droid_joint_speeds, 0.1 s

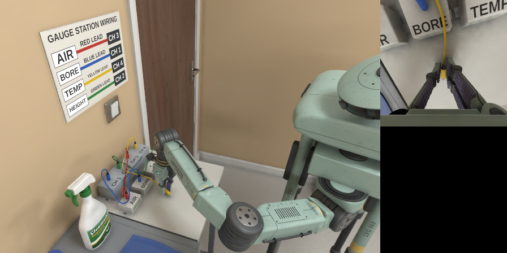R joints 28 103 81 86 -100 -95 155, 392 -552 33, 0 -9 -100, -100 1 0, 11. Torso joints 606. Base. Camera 932 -78 780, -70 -46 -54, -55 83 0

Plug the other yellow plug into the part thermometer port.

[-0.21, 0.22, -0.25, 0.64, 0.36, 0.54, -0.68, 1.00, 0.001, 0.000, 0.000, 0.00]
